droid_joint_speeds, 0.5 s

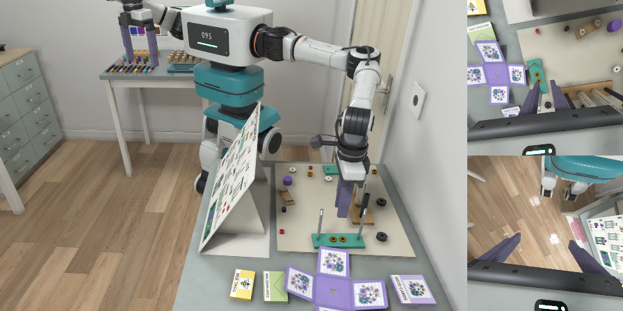R joints 128 34 -93 107 -54 98 -105, 355 -117 1166, 0 0 -100, 0 100 0, 128. L joints 84 90 -91 72 -88 83 -73, 350 663 909, 1 0 -100, -82 -57 -1, 29. Torso joints 380. Base. Camera 1054 912 1539, -63 -56 -55, -65 76 -3

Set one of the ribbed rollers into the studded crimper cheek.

[0.00, 0.00, 0.01, -0.01, 0.00, 0.01, 0.00, 0.00, 0.32, 0.64, 0.10, 0.68, -0.10, 0.41, 0.06, 0.83, -0.002, 0.000, 0.000, 0.000]
